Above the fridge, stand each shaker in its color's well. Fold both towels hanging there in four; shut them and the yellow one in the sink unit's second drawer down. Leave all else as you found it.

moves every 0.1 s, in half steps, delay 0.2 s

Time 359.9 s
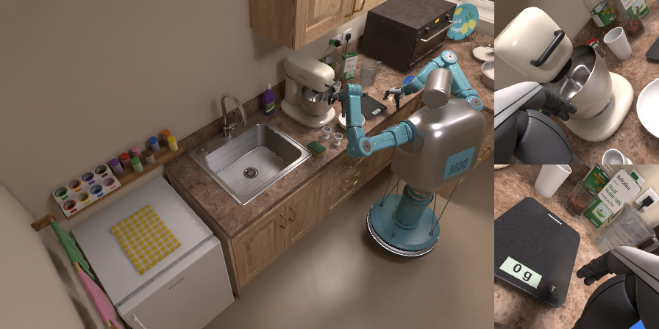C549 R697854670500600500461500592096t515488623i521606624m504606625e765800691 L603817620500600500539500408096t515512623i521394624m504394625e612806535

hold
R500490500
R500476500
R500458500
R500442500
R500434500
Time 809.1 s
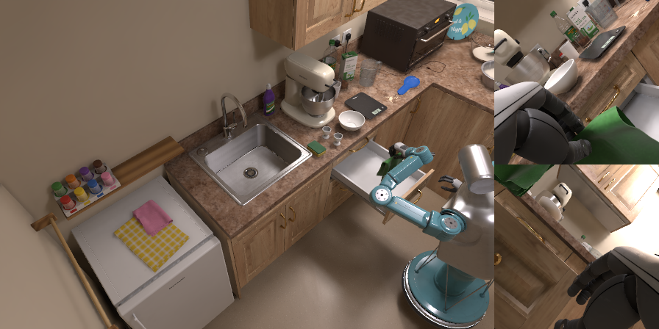C549 R763931572449560562462420546032t515523625i521570625m504570625e850886564 L674857565489597523541526413001t516458622i521443624m505442624e634844493

hold
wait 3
L502508497498498499500
L504518493
L508530488495496497500
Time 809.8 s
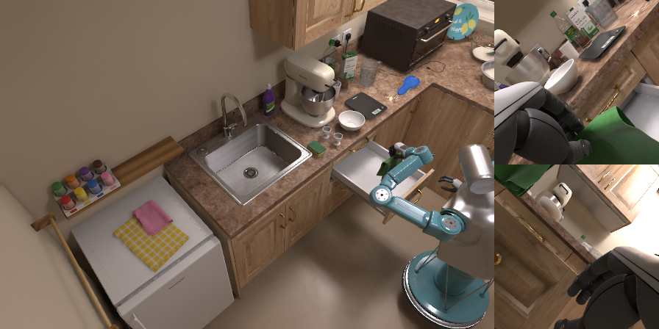C549 R763931572449560562462420546032t515523625i521570625m504570625e850886564 L674857565489597523541526413001t516458622i521443624m505442624e634844493

L508538484493494496500e498502496
L512544482493494496500e495494492
L510544480493494496500e498502496
L509544482492494497500e497508498
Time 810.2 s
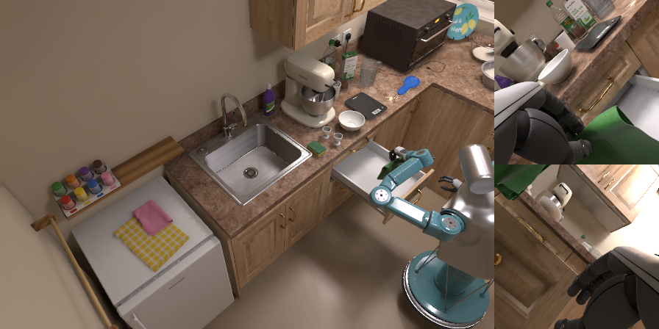C549 R763931572449560562462420546032t515523625i521570625m504570625e850886564 L675864562490598519545522413001t516458622i521443624m505442624e633846493

L509544482492494497500e498504499
L511544483493494496500e498498496
L510546485492494495500e498504499
L508546488492496495500
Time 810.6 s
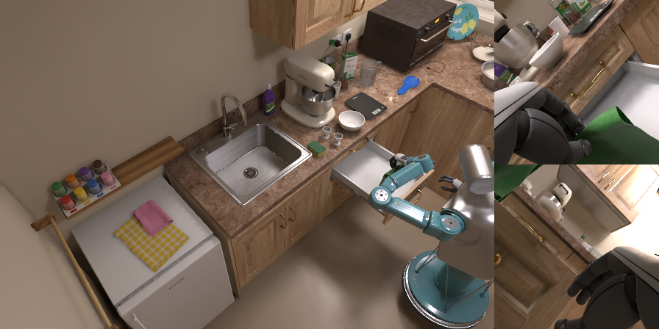C549 R763931572449560562462420546032t515523625i521570625m504570625e850886564 L678874558492599514549516414001t516458622i521443624m505442624e633846492

L505548492492498495500
L502548497490500493500
L501546498490500493500
L500544500492500495500
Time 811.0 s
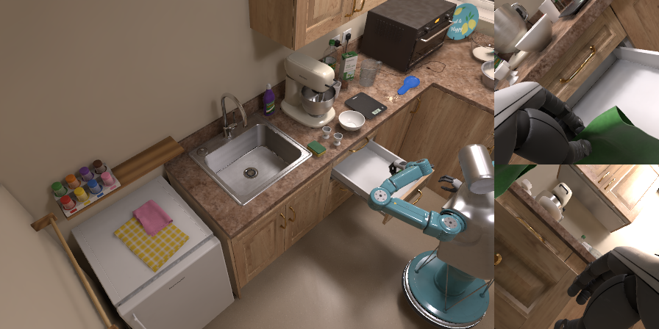C549 R763931572449560562462420546032t515523625i521570625m504570625e850886564 L679884555496600508552509415001t516458622i521443624m505442624e633849492

L500538500493500496500
L500528500495500497500
L500518500497500498500
L500508500
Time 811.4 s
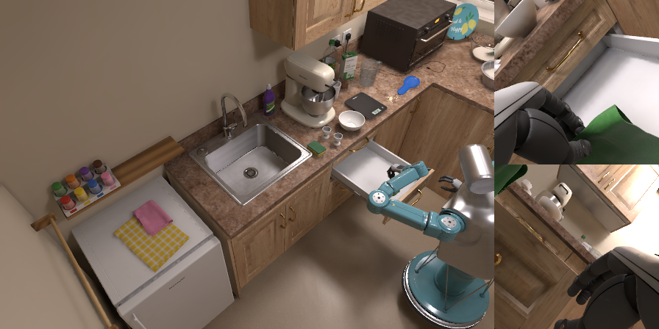C549 R763931572449560562462420546032t515523625i521570625m504570625e850886564 L679893555499600501552502415001t516458622i521443624m505442624e632855492

L500502500498500499500
hold
hold
hold
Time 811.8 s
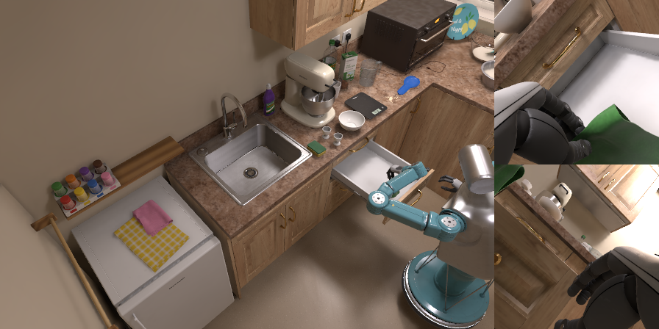C549 R763931572449560562462420546032t515523625i521570625m504570625e850886564 L679895555500600500552500415001t516458622i521443624m505442624e632856492

hold
hold
L498506503
L492512509498500499500
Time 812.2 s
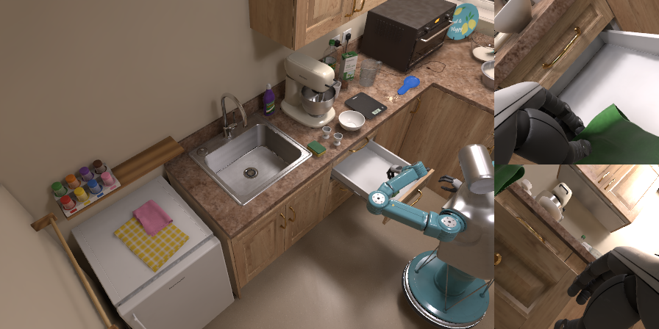C549 R763931572449560562462420546032t515523625i521570625m504570625e850886564 L679895555500600500552500415001t516458622i521443624m505442624e632856492

L486522515495500497500
L484528518493500496500e500506500
L483530520493500496500
L483528522493500496500
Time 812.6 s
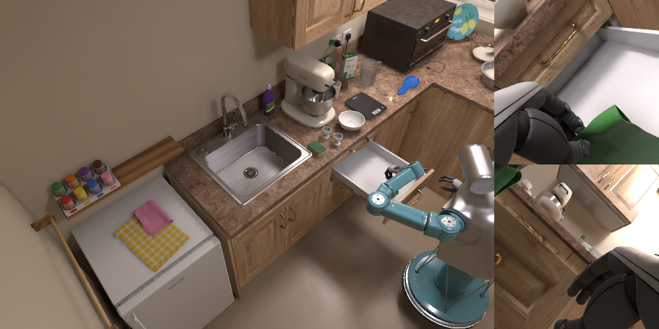C549 R763931572449560562462420546032t515523625i521570625m504570625e850886564 L678898557502600497552497415001t516458622i521443624m505442624e632858492

L483530522493500496500
L481532521493500496500
L483532520493500496500
L483530520493500496500
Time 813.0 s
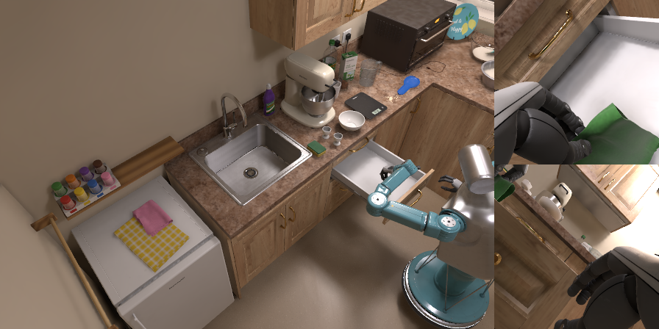C549 R763931572449560562462420546032t515523625i521570625m504570625e850886564 L674904562505600492552491415001t516458623i521443624m505442624e632860492

L483530522493500496500
L481530521493500496500
L481530521493500496500
L484530521493500496500
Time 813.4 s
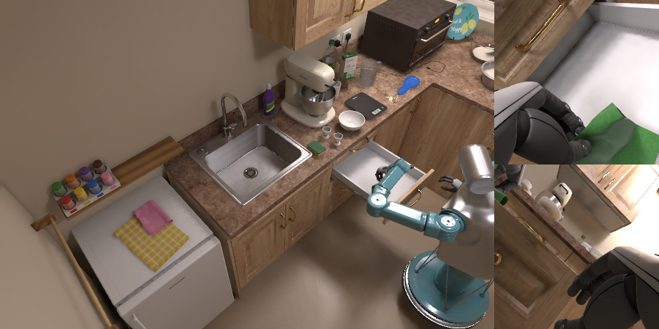C549 R763931572449560562462420546032t515523625i521570625m504570625e850886564 L670911566508599486551484416001t516458623i521443624m505442624e634863493

L484530521495500497500
L481528521
L480528523498500499500
L481528521
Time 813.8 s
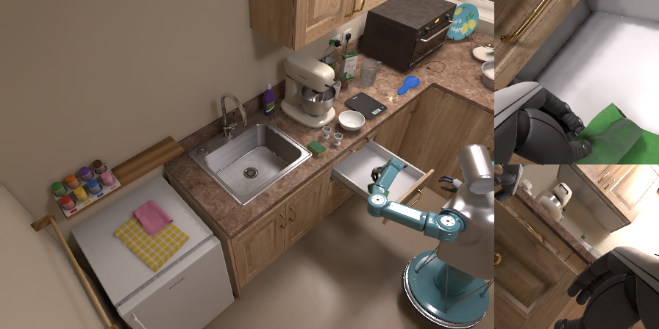C549 R763931572449560562462420546032t515523625i521570625m504570625e850886564 L667917571511598482551479417001t516458623i521443624m505442624e635866495

L481528521498500499500
L481528521498500499500
L483528522e512504515
L482528524498500499500
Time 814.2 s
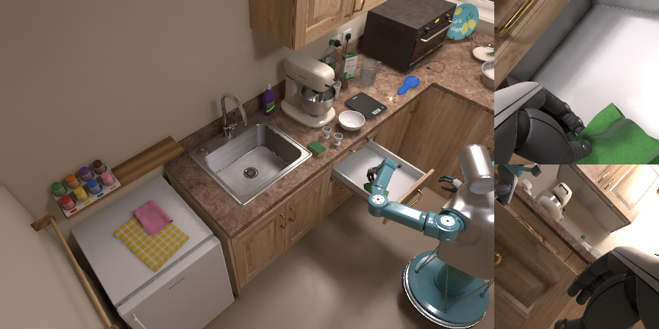C549 R763931572449560562462420546032t515523625i521570625m504570625e850886564 L663923575512597480551477417001t516458623i521443624m505442624e637869497

L480526523498500499500
L481530521498500499500
L480528523
L480524523
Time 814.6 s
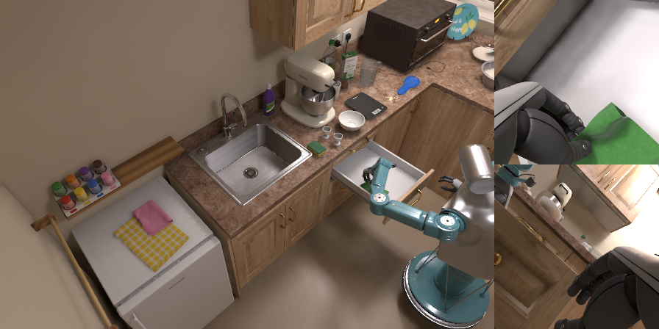C549 R763931572449560562462420546032t515523625i521570625m504570625e850886564 L659930580513597478550475417001t516458623i521443624m505442624e640870500

L479522525502500501500
L479520525503500502500
L480518523
L483514520503500502500
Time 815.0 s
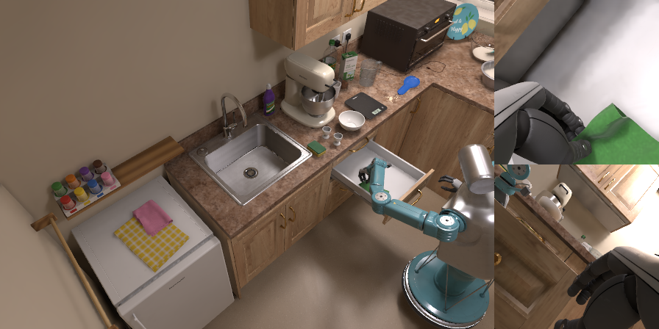C549 R763931572449560562462420546032t515523625i521570625m504570625e850886564 L655935585513597479550475417001t516458623i521443624m505442624e644873504

L487510516
L492506512
L497504505502500501500
hold
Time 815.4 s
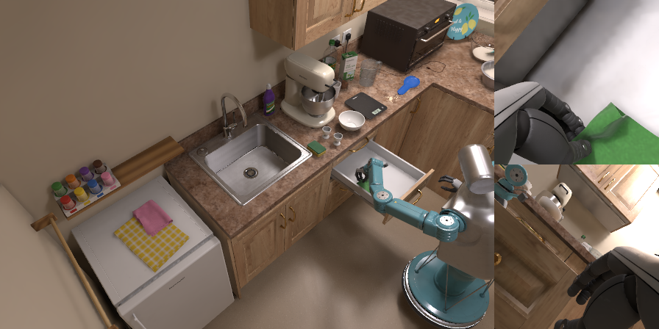C549 R763931572449560562462420546032t515523625i521570625m504570625e850886564 L651937589512597480551477417001t516458623i521443624m505442624e647874506

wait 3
Lt501489496i500508497m500502499
Lt500503500i500497500m499494500
Lt500518502i500486501m499486501
Lt499523502i500482501m500484501
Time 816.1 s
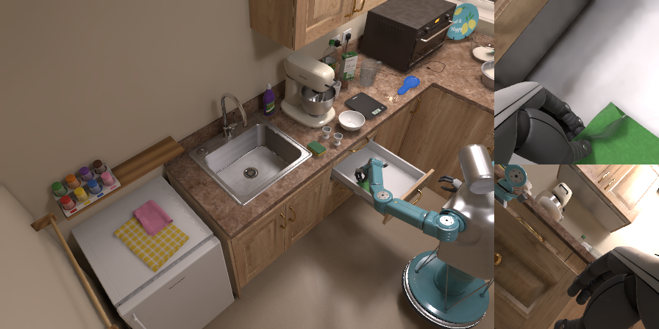C549 R763931572449560562462420546032t515523625i521570625m504570625e850886564 L651938590511598481551478417001t516458623i521443624m505442624e647875507

Lm500489501
hold
hold
hold
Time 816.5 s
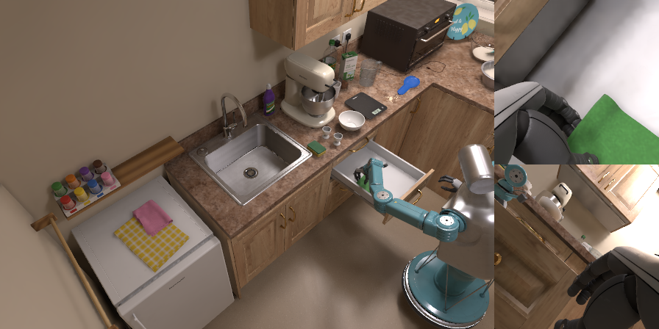C549 R763931572449560562462420546032t515523625i521570625m504570625e850886564 L651938590511598481551478417037t515478625i521426625m504426625e647875507

hold
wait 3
L495492504
L492480509
L491464511502500501500
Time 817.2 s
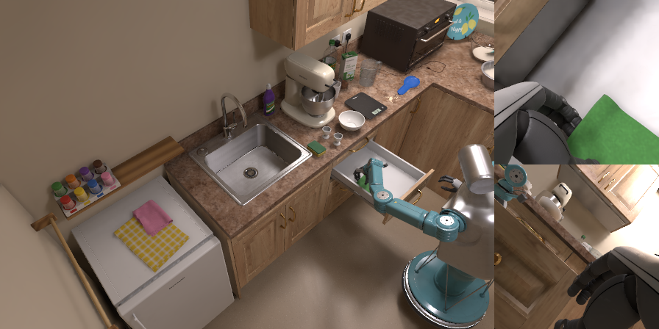C549 R763931572449560562462420546032t515523625i521570625m504570625e850886564 L651938590511597481551478417042t515482625i521425625m504425625e647875507

L495454508503500502500
L499446502507500504500e482470491
L504444493508500505500
L507446485508500505500
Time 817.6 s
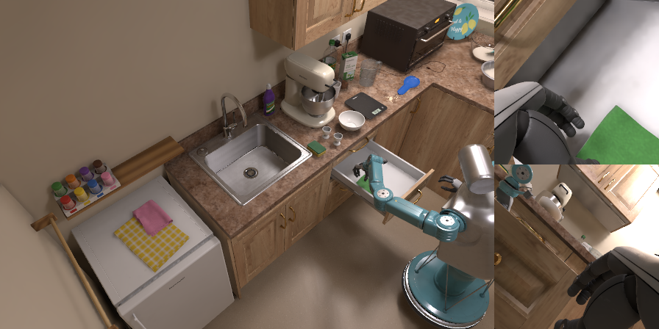C549 R763931572449560562462420546032t515523625i521570625m504570625e850886564 L650930592510598483551480416042t515482625i521425625m504425625e647871507

L510452480507500504500
L514456471505500503500
L517460463505500503500
L518462461505500503500
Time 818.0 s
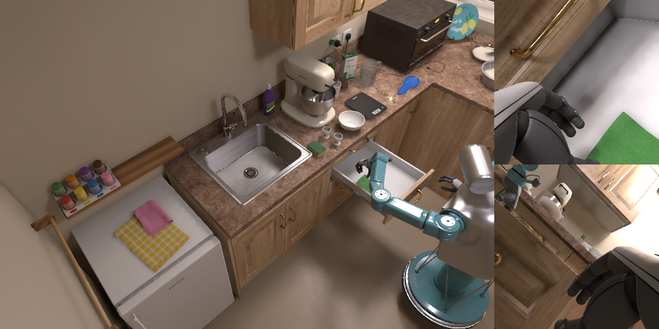C549 R763931572449560562462420546032t515523625i521570625m504570625e850886564 L651919588506599489552487415042t515482625i521425625m504425625e641866503

L519464460503500502500
L519464460503500502500
L518462461503500502500e480478473
L518462461503500502500e481476474
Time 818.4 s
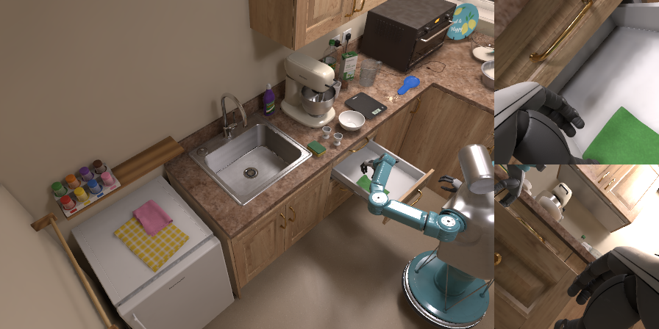C549 R763931572449560562462420546032t515523625i521570625m504570625e850886564 L655911580504600493552492415042t515482625i521425625m504425625e636863496

L519464460503500502500
L519464460505500503500
L518464461505500503500
L516466465503500502500
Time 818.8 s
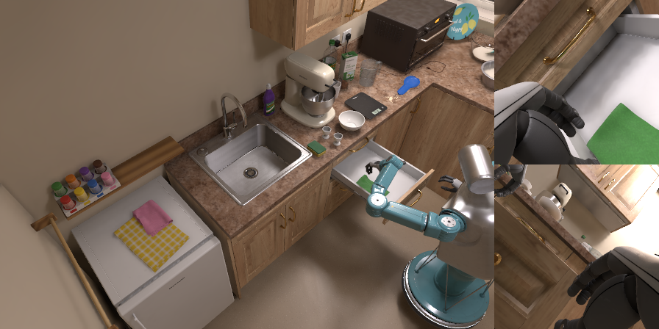C549 R763931572449560562462420546032t515523625i521570625m504570625e850886564 L659903572502600496552496415042t515482625i521425625m504425625e632859491

L514472471502500501500
L510480478502500501500
L507486485
hold
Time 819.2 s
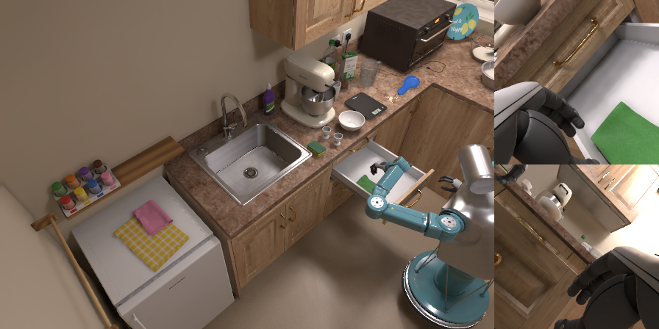C549 R763931572449560562462420546032t515523625i521570625m504570625e850886564 L662896565500600500552499415042t515482625i521425625m504425625e629856487

L501498498
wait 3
L500498500
R500490500e505492492 L503488499e504506500
R500474500502500501500e511478483 L503472499502500501500e513510499
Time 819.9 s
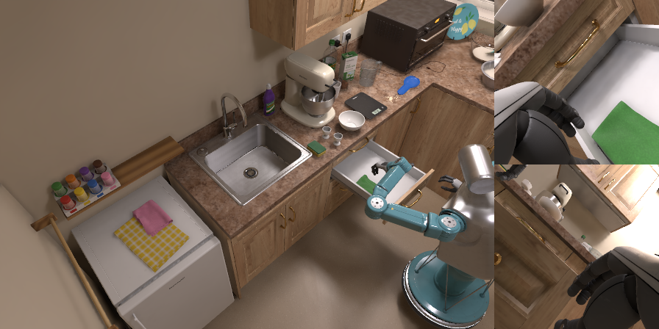C549 R763931572449560562462420546032t515523625i521570625m504570625e850886564 L662895563500600500552500415042t515482625i521425625m504425625e629856486

R501460498e515464476 L501458498e519506496
R501450498e517456478 L499448497e522496495
R500444500e517452480 L500446500e523490498
R500452500e514458483 L500452500e523484498
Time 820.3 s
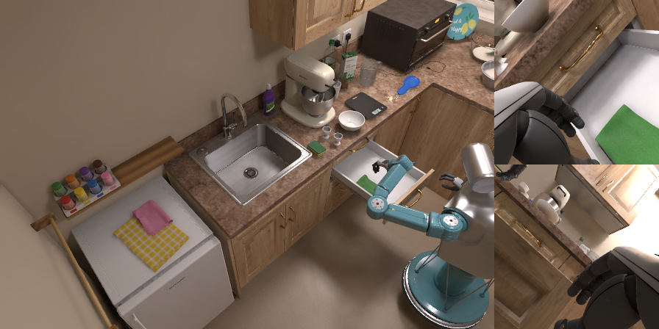C549 R763926572449559563463419545032t515523625i521570625m504570625e852881561 L663889563500600500552501415042t515482625i521425625m504425625e631857485

R500458500e512462482 L500458500e520482494
R500460500e511464479 L500460500e520482494
R500460500e511462479 L500462500e522482495
R500460500e512462477 L499462502e524484496
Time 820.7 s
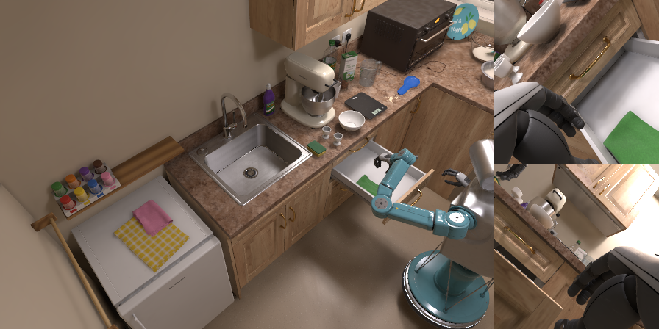C549 R763915572449559562463419546032t515523625i521570625m504570625e855872557 L663878563500600500552500415042t515482625i521425625m504425625e636853485

R500466500e513468473 L499468502e527490496
R500482500498500499500e511478469 L499484502e525502497
Re507492478 L499498502e518512502
L499504502e508512503
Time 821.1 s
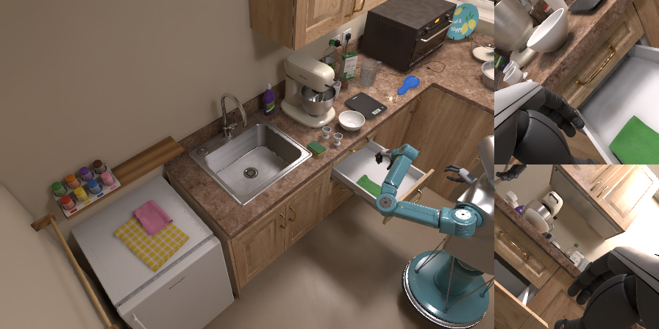C549 R763907572449559562462419546032t515523625i521570625m504570625e858864552 L663870563500600500552500415042t515482625i521425625m504425625e641850484

hold
L500496500500500500500
hold
R497498505t500495500i500505501m500505501 L500496500t501505500i500496500m500495500
